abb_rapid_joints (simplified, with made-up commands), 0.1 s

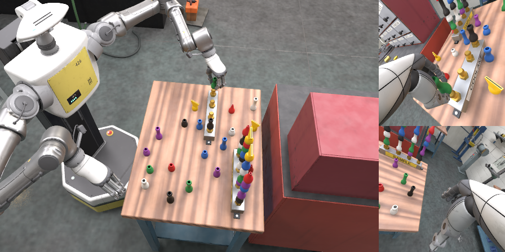R joints 51 79 -16 121 -104 94 -132, 510 -298 264, 0 0 -100, 100 0 0, 104, tips 9 -10 133, 25 112 135, 7 113 135, -11 113 131. L joints 33 86 -35 123 68 -55 34, 592 389 124, 1 0 -100, -95 31 -1, 24, tips 15 -31 134, 26 -72 135, 6 -70 135, -11 -47 60. Torso joints 657. Base. Camera 943 -506 1196, -26 48 -83, 88 48 0
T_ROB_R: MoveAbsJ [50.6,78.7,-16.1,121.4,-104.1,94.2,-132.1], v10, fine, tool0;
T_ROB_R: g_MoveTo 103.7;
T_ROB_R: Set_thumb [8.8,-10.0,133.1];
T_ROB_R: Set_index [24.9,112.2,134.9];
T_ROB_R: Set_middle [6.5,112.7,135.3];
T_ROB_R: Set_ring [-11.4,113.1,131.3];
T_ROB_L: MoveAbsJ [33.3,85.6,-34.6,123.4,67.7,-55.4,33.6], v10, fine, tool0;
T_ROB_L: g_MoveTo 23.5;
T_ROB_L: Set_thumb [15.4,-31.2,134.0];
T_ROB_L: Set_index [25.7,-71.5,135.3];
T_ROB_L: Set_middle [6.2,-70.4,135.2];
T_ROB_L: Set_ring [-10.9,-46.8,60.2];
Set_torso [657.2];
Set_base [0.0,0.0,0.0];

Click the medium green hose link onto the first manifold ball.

T_ROB_R: MoveAbsJ [49.5,78.7,-16.1,122.1,-104.7,93.5,-131.8], v50, fine, tool0;
T_ROB_L: MoveAbsJ [31.4,84.3,-35.4,123.1,64.7,-54.3,34.2], v150, fine, tool0;
T_ROB_L: g_MoveTo 8.9;
T_ROB_L: Set_thumb [15.4,-45.2,130.0];
T_ROB_L: Set_index [24.6,-63.9,133.4];
T_ROB_L: Set_middle [6.1,-64.3,133.1];
T_ROB_L: Set_ring [-10.9,-46.9,60.2];
Set_torso [665.4];
Set_base [0.0,0.1,0.0];
